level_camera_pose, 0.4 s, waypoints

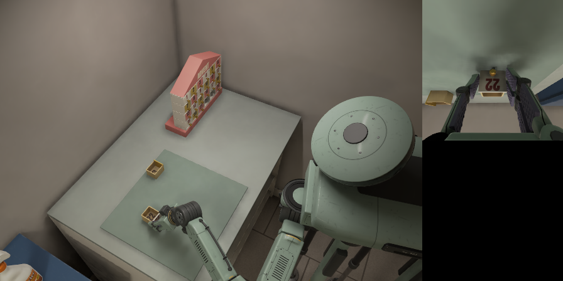R -216 1216 627, -52 79 32, -53 0 -85, 49. Base. Camera 1255, -1 76 65, 100 1 0
R446804407448579532447500415049 B500500500

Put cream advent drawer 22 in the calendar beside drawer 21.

R446799407448579532448500415040
